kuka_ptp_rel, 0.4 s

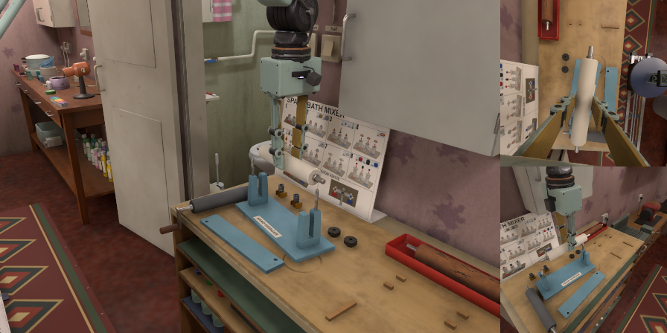R joints -4 35 98 -1 47 102, 813 46 225, 0 -1 -100, -99 13 0, 41. Torso joints 164. Base. Camera 151 -632 591, 58 72 -38, 78 -63 0

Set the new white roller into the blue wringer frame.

PTP_REL {A1 -1.50, A2 1.15, A3 -0.05, A4 -0.34, A5 -1.20, A6 4.09}
GRIP(31.3)
